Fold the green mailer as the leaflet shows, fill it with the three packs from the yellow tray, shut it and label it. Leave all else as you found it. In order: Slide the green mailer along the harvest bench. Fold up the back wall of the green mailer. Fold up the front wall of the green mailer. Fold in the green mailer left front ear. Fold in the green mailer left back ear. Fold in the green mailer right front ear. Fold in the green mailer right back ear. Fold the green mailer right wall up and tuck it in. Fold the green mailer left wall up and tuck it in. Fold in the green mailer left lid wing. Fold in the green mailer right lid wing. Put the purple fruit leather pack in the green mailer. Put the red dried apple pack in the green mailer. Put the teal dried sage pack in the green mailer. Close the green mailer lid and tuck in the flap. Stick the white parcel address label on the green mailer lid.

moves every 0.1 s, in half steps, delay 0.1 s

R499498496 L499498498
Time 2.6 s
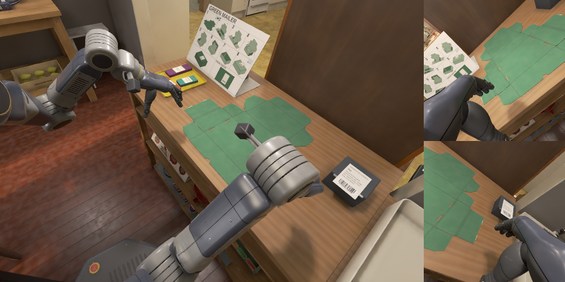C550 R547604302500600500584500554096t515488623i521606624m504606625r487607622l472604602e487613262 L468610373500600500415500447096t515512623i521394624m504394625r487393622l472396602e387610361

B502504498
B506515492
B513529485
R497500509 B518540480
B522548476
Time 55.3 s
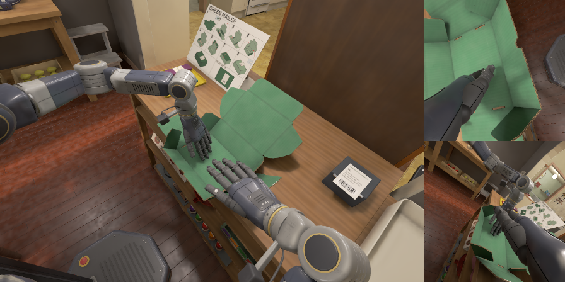C550 R519612296485596523449473581030t558602576i526642598m505653602r483645597l460623585e510614212 L483643367459587526424452544028t555396574i526358599m504348604r483355598l460377585e413596389

Rt499425543i495469522m499469519r503478518l506492510 Lm503504502
Rt456411539i497477514m500462515r504474518l510484515 Lm503503501
Rt446430520i498484508m500471508r503481511l510485513 Li500499498m503503501
Rt459458504r502483507l506491507 Lm503504503
Rt483481497r501489504l502496503 Li501498497m503502501
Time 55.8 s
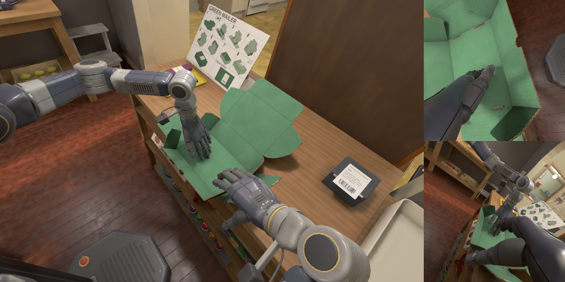C550 R519612296485596523449473581096t526495625i521608623m504608625r487614619l471605601e510614212 L483644368459587526425451544029t555396574i526359600m505346600r483355598l460377585e413596389

Rt493492498i500498501 Li501497497m503501501
R498500515498500499500t493510500i500491501m500491500r500489501l501494504 L494484500m503505506
R497502545494498495500t495511501i500488501m500487500r500487500l501491505 L494442502i500497497
R492504565492498494500t497512500i500487500m500487500r500489500l501492504 L497408505i500498497m500503504
R491504569492498494500t499512500i500488500m500487500r500489500l501492503 L498398507501502504500m498498499e521442500
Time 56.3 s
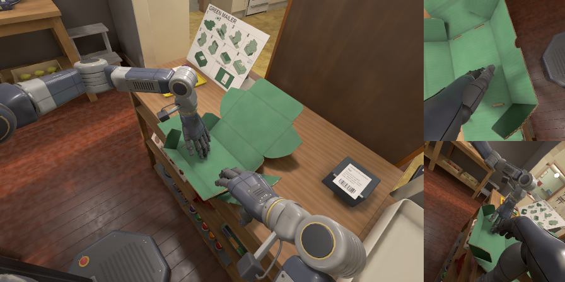C550 R519613302487597520447476582083t516498624i521596625m504596625r488597622l472598606e513611218 L482635368456586527427448544028t555396574i527356597m507350604r483355598l460377585e415591389

R491502567491496492500t500505500i500497500m500498500l500493503 L485408521497502497500m497497498e493450511
R490502565491496492500t501520500i500490501m500494500r500492500l500493502e528466552 L466428546489502484500i500499498
R491504567492498494500t500502500i500498500m500499500l500495501 L444464573482504474500i500499498m499499499
R489504570492498494500t500516499i500490500m500494500 L429504592477504465500i500499498
R489504570491498492500t499495500i500500499m500497500 L437526592472500460500
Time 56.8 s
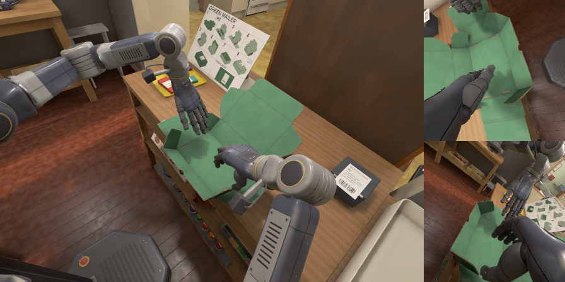C550 R518614320492599511444487582057t516513625i521584626m504587625r488585622l473587609e520603233 L475618380469593520422463551029t555396574i527359600m504347602r483355598l460377585e397591395

R491504569491498492500i500501500 L463528573463498461500
R495516566492498494500 L502524541457494467500e466562483
R497534566492496494500 L540516509451490475500e509544483
R496564551494498493500 L564512489448488480500e536540481
R497598526497500497500e488534516 L572512481448488480500e546540480
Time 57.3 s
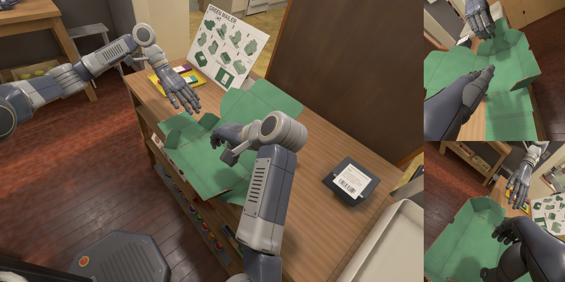C550 R516620340498600502441498581059t515510625i521584625m504584625r488585622l473587609e521599250 L475624392501598479414511550028t555396574i526359600m504347602r483355598l460377585e389607391

R499616504e484554494 L570510477448488480500e547540476
R499616496e478558490 L570508475448488480500e550538473
R499596496e479548494 L570512477446488480500e551536468
R499564496e487530498 L570514477446488480500e552532466
R498534499 L555512482460490485500
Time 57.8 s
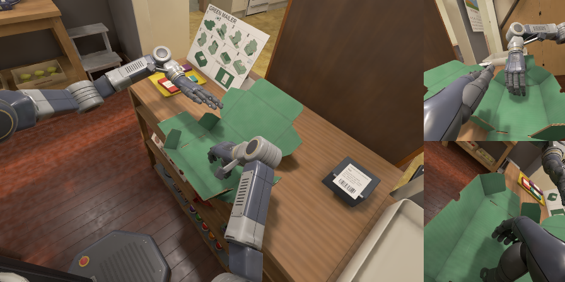C550 R516650341499600501441499581059t515510625i521584625m504584625r488585622l473587609e517611248 L498627384524569432416550521029t555396574i526359600m504347602r483355598l460377585e403618383

L524506491481494493500
hold
hold
L499498498502500499500
Rt501501500
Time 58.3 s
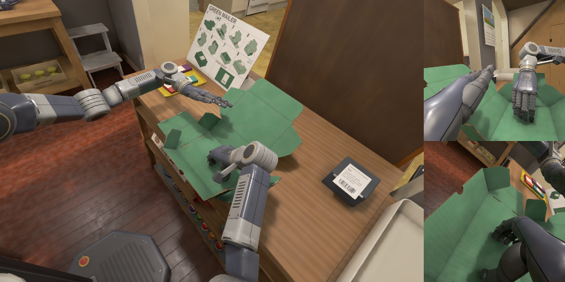C550 R516650342500600500441499581060t514509624i521584625m504584625r488585622l473587609e517611249 L501628382528562427417554515029t555396574i526359600m504347602r483355598l460377585e405619381

R501510496
hold
hold
Rt501501500
Rm500500501 L498498499
Rt502501500
R499510498500500500500
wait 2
R501514496t501502501
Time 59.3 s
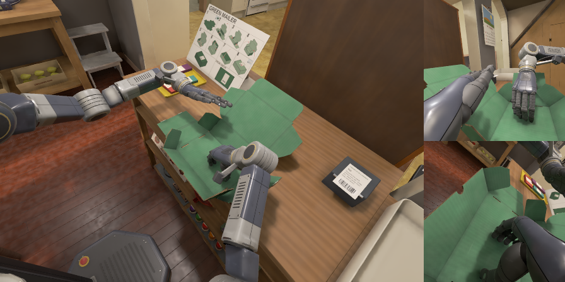C550 R516650342500600501441499581061t515509624i521584625m504584625r488585622l473587609e517611248 L501627382528563427417554515029t555396574i526359600m504347602r483355598l460377585e405619381

R499518496
R499520496
L502500499
hold
hold
hold
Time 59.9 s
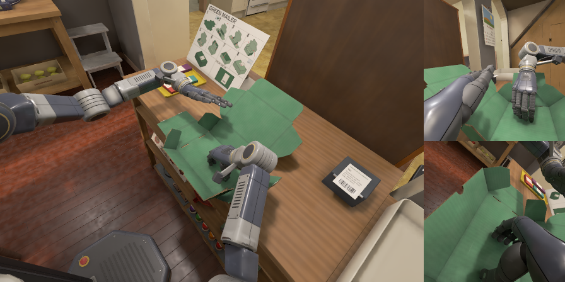C550 R516650342500600501441499581060t515508625i521584625m504584625r488585622l473587609e517611249 L501627382528563427417554515029t555396574i526359600m504347602r483355598l460377585e405619381

R501522496 L529528491500494500500
Rt502503500m499501500 L551558483500488500500
Rm499502501 L534570480
L501564483
L480540483
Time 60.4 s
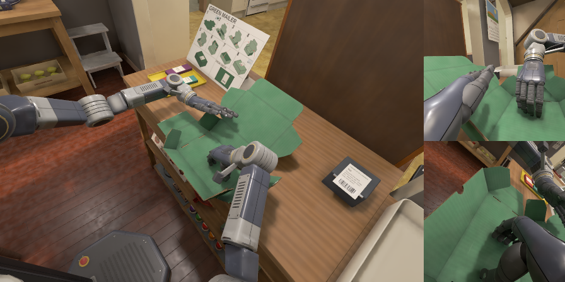C550 R516650342500600501441499581061t515509624i521585625m504584625r488585622l473587609e517611249 L507641379532563429417554511029t555396574i526359600m504347602r483355598l460377585e408624377

Rt502503501 L470514484500504500500
L466502483500510500500e480506502
L468498482498514501500e485500506
Rt502504500i501500500 L468496484498516501500
L466496485500518500500
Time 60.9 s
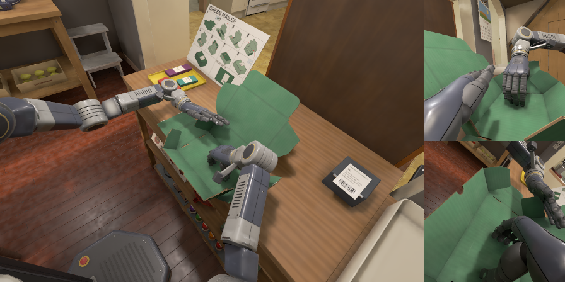C550 R516650342500600501441500581060t515509625i521584625m504584625r488585622l473587609e517611249 L498642374525562426418555518029t555396574i526359600m504347602r483355598l460377585e403627376

L464498486500518500500
L466500485500518500500
L468502482498518501500
L468504482498518501500
L474508483501514502500
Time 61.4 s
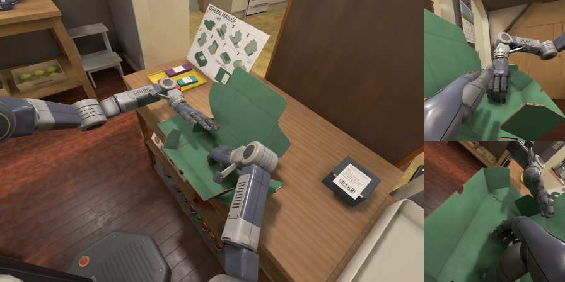C550 R516650342500600501441499581061t515509624i522585625m504584625r488585622l473587609e517611249 L488642370513562423423555532029t555396574i526359600m504347602r483355598l460377585e401627377

L482510480501510502500
Ri499499500m499502501 L490510480
L497510482
L502516485
L503520489
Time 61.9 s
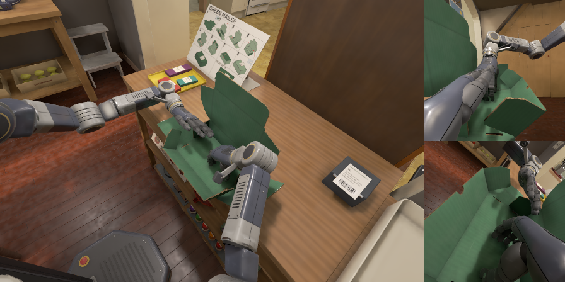C550 R516650342500600501441499581060t515509624i521584625m504584625r488585622l473587609e517611249 L486644366509563423424555536029t555396574i526359600m504347602r483355598l461377585e400629375

hold
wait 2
Rt502505501
R501516498 Ll499502502
R501480498499500502500i500499500
R502440499499498502500t502504500
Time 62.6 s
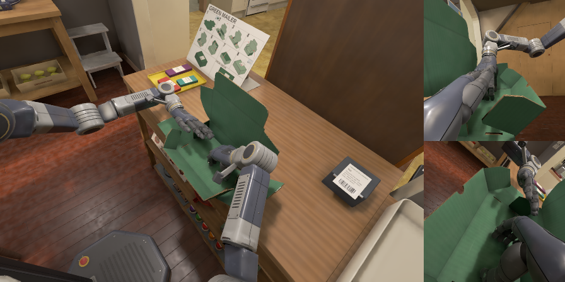C550 R516649341500600500441500581058t516512625i521584625m503586626r488585622l473587609e517611249 L486645366511564424425556536029t555396574i526359600m504347602r483355598l461377585e399630375

R499406502t500499500i500501500m500499500e517454509 L500512494l498502502
R490402495t499496499m501498499e518452503
R462430472507504504500e507490469
R431462450513512509500e492532431
R412488434515516510500e477558415
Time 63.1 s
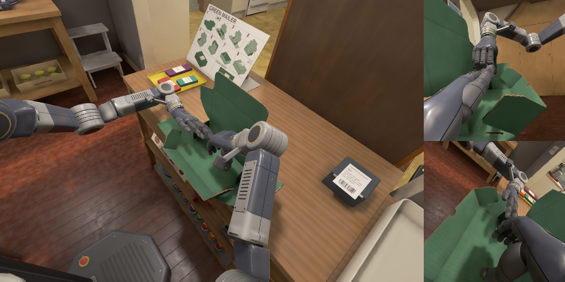C550 R510630338498600504442496581060t516510624i521585625m504584625r488585622l473587609e519607243 L486645366511564424425556536029t555396574i526359600m504347602r483355598l460377585e399630374

R406502428517516509500e462568407
R401506427518516511500e446574408 Ll498502502
R401506427518516511500e431576414
R402506429518516511500e413578417
R405512432517516509500e392578424
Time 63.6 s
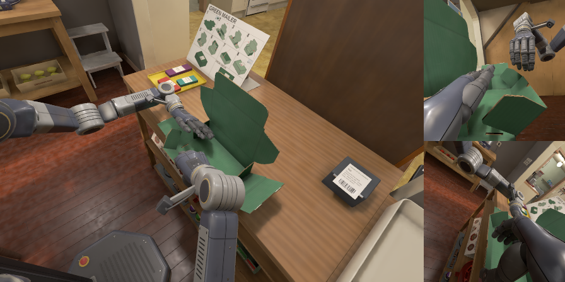C550 R484630319490597522458476587060t516509624i521585625m504584625r488585622l473587609e502627218 L486645365511564424425556536029t555396574i527359600m504347602r483355598l460378585e399630374

R431536452512512507500e382570439
R465562475507506504500e387552456
R492578494e416530469 Ll500501502
R509578508501500502500
R520554519
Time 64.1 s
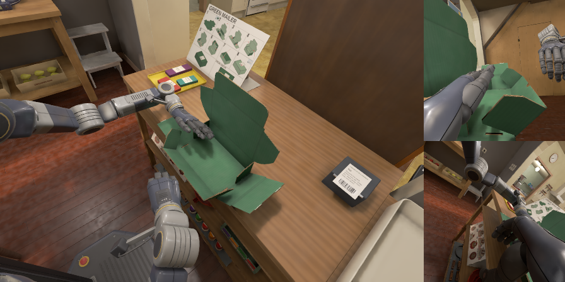C550 R472644311488594531466466588060t516509624i521585625m504584625r488585622l473587609e476640206 L486645365511564424425556536029t555396574i527359600m504347602r483355598l460377585e399630375

R526524526
R525504528 Ll499502502
R524496526
R523492520
R522488517 Ll498501500
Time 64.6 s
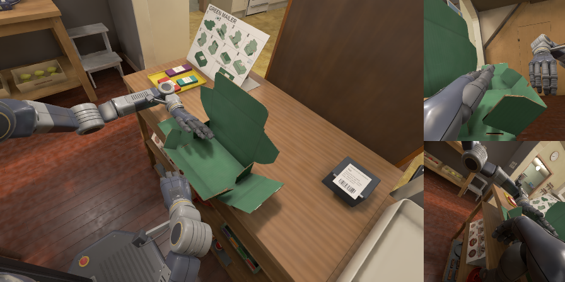C550 R478648318487594531466466588060t516509624i521585625m504584625r488585622l473587609e482640213 L486645366511565424425556537029t555396574i527358600m504347602r483355598l461378586e399630375

R522486517
R522488517 Ll498500500
R524490518l499500500 Ll499501502
R524492518 Ll499501502
R522492518 Ll499501501
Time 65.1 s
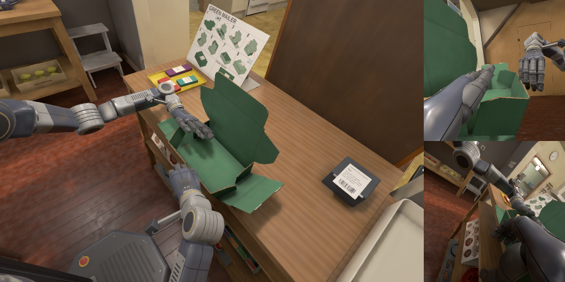C550 R484645323488594531466466588060t516509624i521585625m504584625r488585622l473587609e490637217 L486645365511565424425556536029t555396574i527358599m504347602r483355598l460377585e399630375

R522494517l498500500 L500514494495502506500
R514496511 L501524498503502495500l499502502
L504534499511502486500
L506536498514500483500i500498497e499504496
Rl498502500 L506534498512500486500l499500499
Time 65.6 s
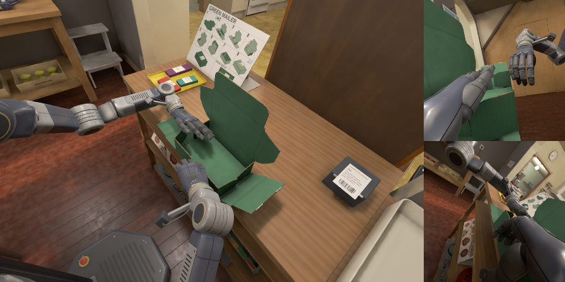C550 R488644326488594531466466588060t516509624i521585625m504584625r488585622l473586609e493636219 L487647366518569430432560542029t555396574i527358599m504347602r483355598l460378587e398630374

L506532498507502489500
L506532498506502492500
L507530496505500494500t499499500l499500498
L508530493503500497500
Rl501499500 L508530491500500500500t501500500l499499497
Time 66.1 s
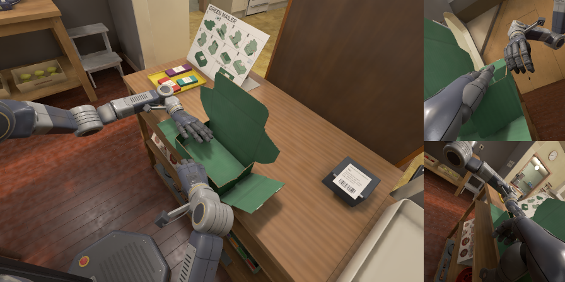C550 R488644326488594531466466588060t516509624i521585625m504584625r488585622l471588609e493636219 L489651368530574440441564550028t555396574i526359600m504347602r483355598l460378587e398631373

L507528489497502503500l499499497
Ll498498496
L503526491t502501501l498498495
Ll498497494
Lt500501501l499498495
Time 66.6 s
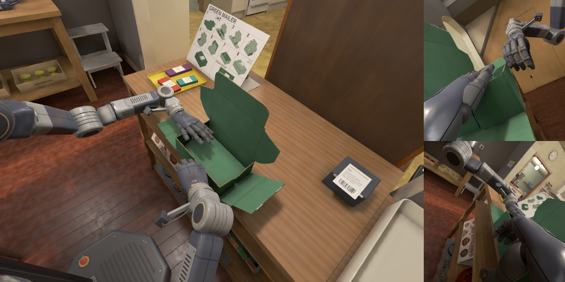C550 R488644326488594531466466588060t516509624i521585625m504584625r488585622l472587609e493636219 L491651368532574441443565551028t556396574i526359600m504347602r483355598l460376584e399631373

Ll498497494
Ll498498494
R502500499 L502524491495502506500t502502502l498498495
Ll499498494
Ll499498494
